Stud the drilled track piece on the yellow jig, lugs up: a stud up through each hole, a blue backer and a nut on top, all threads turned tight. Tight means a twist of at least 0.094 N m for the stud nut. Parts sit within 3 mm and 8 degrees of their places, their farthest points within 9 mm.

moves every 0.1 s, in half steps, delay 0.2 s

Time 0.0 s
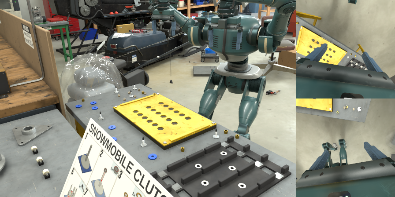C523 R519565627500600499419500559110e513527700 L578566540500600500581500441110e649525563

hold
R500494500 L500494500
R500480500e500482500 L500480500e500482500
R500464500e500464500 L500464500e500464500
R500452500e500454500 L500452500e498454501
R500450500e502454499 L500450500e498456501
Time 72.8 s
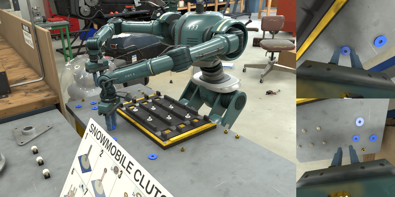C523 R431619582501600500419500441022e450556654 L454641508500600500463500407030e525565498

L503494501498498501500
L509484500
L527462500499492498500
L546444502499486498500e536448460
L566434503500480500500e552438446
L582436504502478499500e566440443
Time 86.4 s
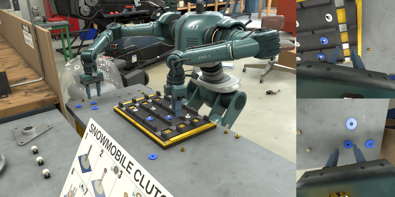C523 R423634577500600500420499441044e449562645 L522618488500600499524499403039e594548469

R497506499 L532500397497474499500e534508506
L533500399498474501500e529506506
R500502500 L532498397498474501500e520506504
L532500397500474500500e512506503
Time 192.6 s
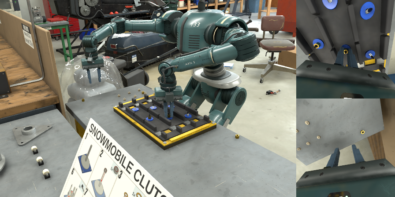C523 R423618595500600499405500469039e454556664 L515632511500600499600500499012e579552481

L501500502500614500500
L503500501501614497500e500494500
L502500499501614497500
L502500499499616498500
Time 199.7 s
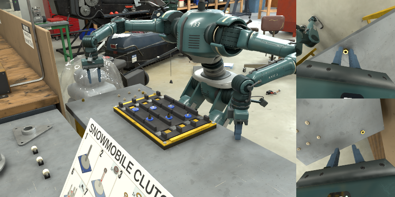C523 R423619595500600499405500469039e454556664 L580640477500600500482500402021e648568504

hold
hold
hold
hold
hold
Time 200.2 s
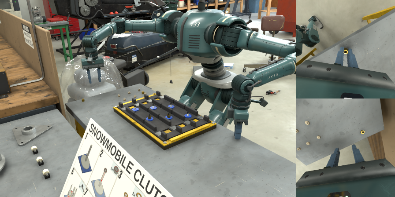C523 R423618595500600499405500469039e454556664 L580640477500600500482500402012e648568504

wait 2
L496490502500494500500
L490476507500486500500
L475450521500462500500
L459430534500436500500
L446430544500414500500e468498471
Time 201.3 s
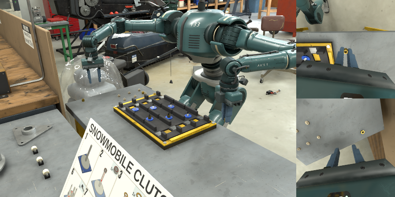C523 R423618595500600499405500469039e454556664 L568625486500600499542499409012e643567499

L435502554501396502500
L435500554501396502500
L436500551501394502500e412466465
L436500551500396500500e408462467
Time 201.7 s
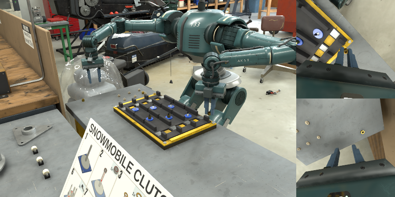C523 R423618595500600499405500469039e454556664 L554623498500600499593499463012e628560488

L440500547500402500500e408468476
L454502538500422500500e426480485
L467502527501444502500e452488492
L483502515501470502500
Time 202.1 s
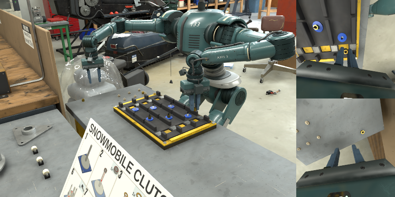C523 R423618595500600499405500469039e454556664 L541623508501600499594500535012e609553481

L494504505500488500500
L499506498
L499506498
hold
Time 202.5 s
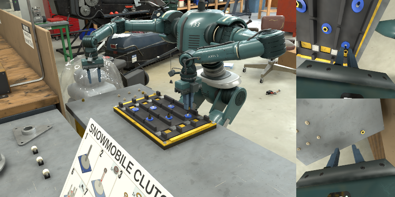C523 R423619595500600499405500469039e454556664 L536624512500600499581500558012e601551480

hold
hold
L501500502501500502500
L501502502
L501506502
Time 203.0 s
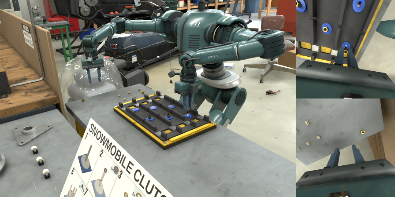C523 R423618595500600499405500469039e454556664 L536625512500600499581500558012e601551480

L501510502
L500516500
L500520500
L500522500
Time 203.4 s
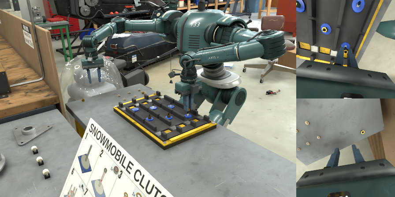C523 R423618595500600499405500469039e454556664 L536626512499600500581501558012e601552480

L500520500
L500514500
L500506500500504500500
L500504500500530500500
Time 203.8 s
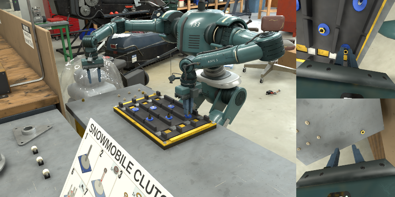C523 R423618595500600499405500469039e454556664 L536630512500600500581501558012e600553480

L500504500500562500500
L500504500500590500500e496494500
L500504500500608500500
L500504500500614500500
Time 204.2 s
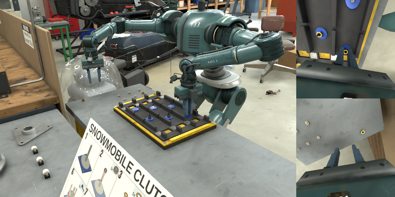C523 R423618595500600499405500469039e454556664 L536631512500600499592501540012e600553480

L500504500500616500500e500498500
L500504500500616500500
L500504500500616500500
L500504500500616500500
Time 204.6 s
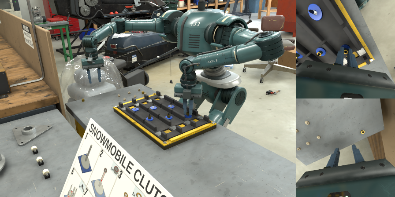C523 R423619595500600499405500469039e454556664 L536631512499600499593500462012e600552480

L500504500500616500500
L500504500500616500500
L500504500500616500500
L500504500500616500500
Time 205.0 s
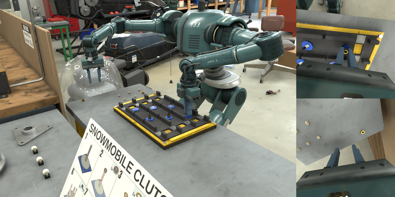C523 R423618595500600499405500469039e454556664 L536631512500600499534499406012e600553480

L500504500500616500500
L500504500500616500500e502498499
L500504500500616500500
L500504500500616500500e496494500
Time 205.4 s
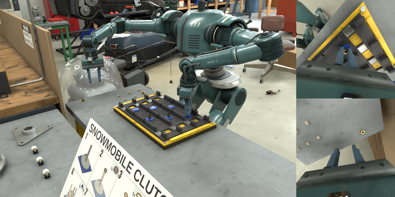C523 R423618595500600499405500469039e454556664 L536631512500600499454499411012e600553480

L500504500501616502500
L500504500501616502500
L500504500500616500500e496496500
L500504500500616500500e502506499
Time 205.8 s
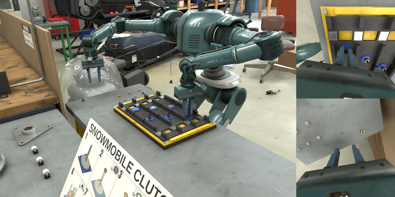C523 R423618595500600499405500469039e454556664 L536631512500600499406499465012e600552480

L500504500500616500500
L500504500500616500500
L500504500500616500500
L500504500501616502500
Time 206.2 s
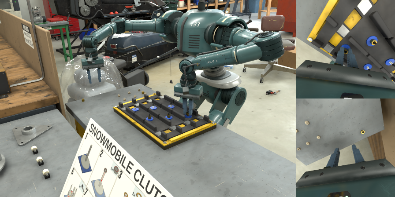C523 R423619595500600499405500469039e454556664 L536631512500600499416500555012e600553480

L500504500501614502500e498492501
L500504500500602500500
L500504500500582500510
L500504500500548500507
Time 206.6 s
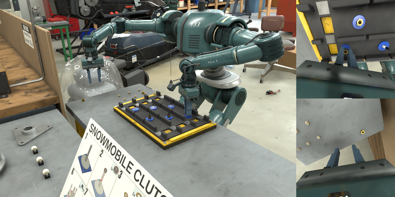C523 R423618595500600499405500469039e454556664 L536631512499600499484500599012e600553480

L500504500500510500500
L500500500500466500500
L500498500500432500500
L500500500500406500500
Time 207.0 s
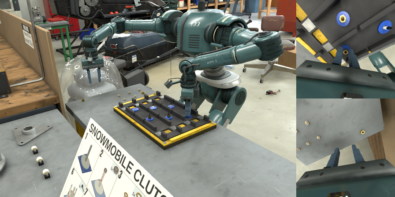C523 R423619595500600499405500469039e454556664 L536631512500600499521501598019e599552480

L500500500500392500500e500500500
L500500500500386500500
L500500500500386500500
L500500500500386500500
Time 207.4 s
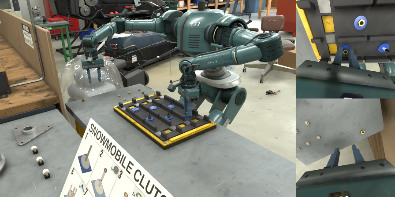C523 R423618595500600499405500469039e454556664 L536631512500600499460501592019e600553480

L500500500500384500500e504502500
L500500500500384500500
L500498500500386500500e498498501
L500498500500386500500
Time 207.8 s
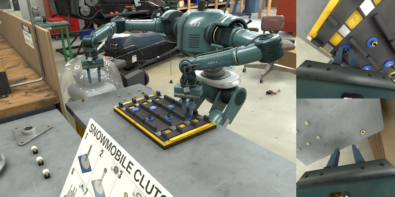C523 R423619595500600499405500469039e454556664 L536631512500600499405500532019e600554480

L500500500500386500500
L500502500502384499500
L500500500502384499500e498500501
L500500500500384500500
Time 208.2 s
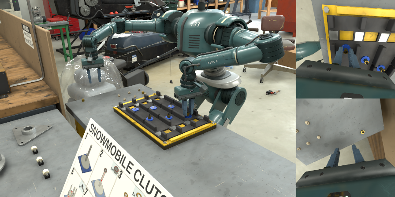C523 R423618595500600499405500469039e454556664 L536631512499600499413499451019e600555480

L500500500500386500500
L500500500500386500500
L500500500500386500500e502500499
L500500500502386499500
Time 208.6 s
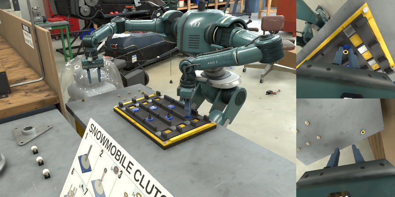C523 R423619595500600499405500469039e454556664 L536631512499600499478499402019e601555480

L500500500502384499500
L500500500500384500500
L500500500500386500500e498498501
L500500500500386500500
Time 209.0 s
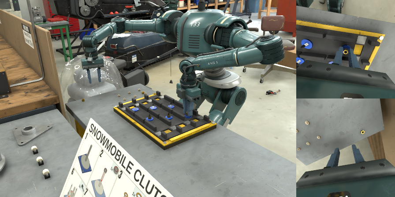C523 R423618595500600499405500469039e454556664 L536631512500600500557500418019e601556480

L500500500500388500500
L502500499500398500500
L500500500500412500487
L500500500500446500500
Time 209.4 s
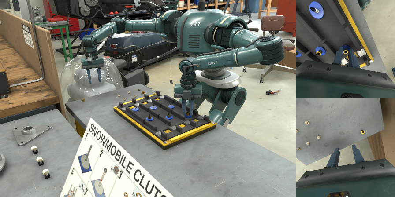C523 R423618595500600499405500469039e454556664 L536631512499600499597500477019e601556480

L500500500500478500500
hold
hold
hold
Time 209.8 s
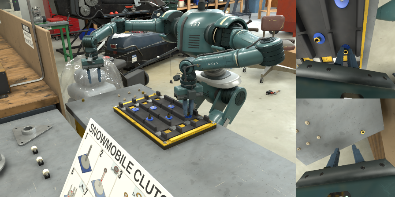C523 R423619595500600499405500469039e454556664 L536631512500600499596501529012e601557480

hold
L500500500500536500500e500494500
L500500500500574500500
L500500500500598500500
L500500500500608500500e500494500
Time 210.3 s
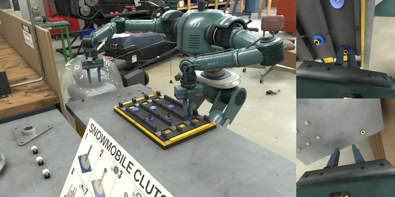C523 R423619595500600499405500469039e454556664 L536631512499600499599501512012e601557480

L500500500500614500500
L500500500500616500500
L500500500500614500500
L500500500500614500500e496492500
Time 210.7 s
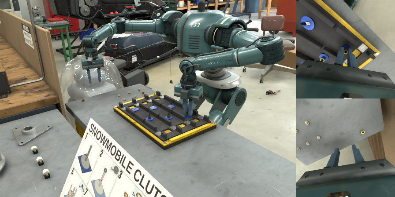C523 R423619595500600499405500469039e454556664 L536631512499600500579500438012e601556480

L501500502498616501500
L501500502498616501500
L501500502500614500500
L500500500502614499500e502496499
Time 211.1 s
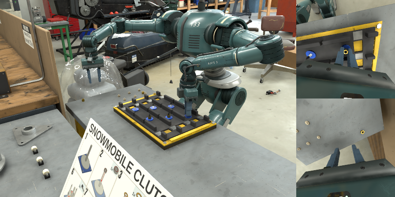C523 R423618595500600499405500469039e454556664 L536631512499600499507499400012e601555480

L500500500500614500500
L500500500500616500500e496492500
L501500502500616500500
L501500502500614500500
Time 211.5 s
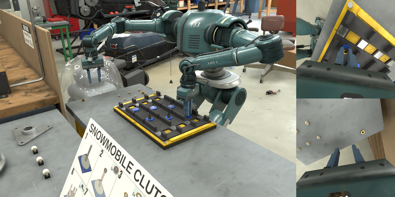C523 R423619595500600499405500469039e454556664 L536631512500600499431499427012e600555480

L501500502500614500500
L500500500500616500500e498494501
L500500500501616502500
L500500500500616500500
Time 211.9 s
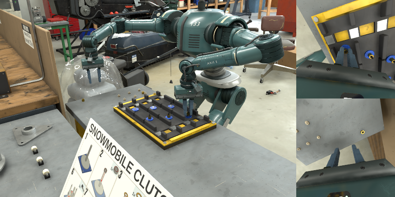C523 R423619595500600499405500469039e454556664 L536631512500600499400500492012e600555480

L500500500500614500500e500496500
L500500500500614500500
L501500502500614500500
L501500502500614500500e496494500
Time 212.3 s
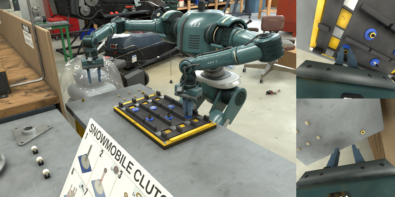C523 R423619595500600499405500469039e454556664 L536631512499600499434500575012e600554480

L501500502500606500500
L500500500502590499510
L500500500502552499507
L500500500500512500500
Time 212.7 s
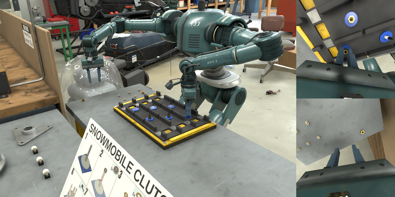C523 R423618595500600499405500469039e454555664 L536631512499600499507501600013e600553480

L500500500500466500500
L500500500500430500500e498496501
L500500500500406500500
L500498500500392500500
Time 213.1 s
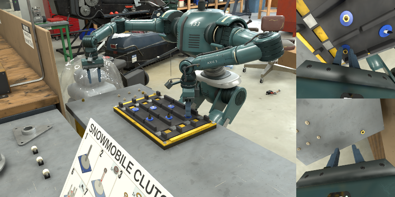C523 R423619595500600499405500469039e454556664 L536631512500600500505500600019e600553480

L500498500500386500500
L500500500500384500500
L500502500500384500500e500500500
L500502500500386500500
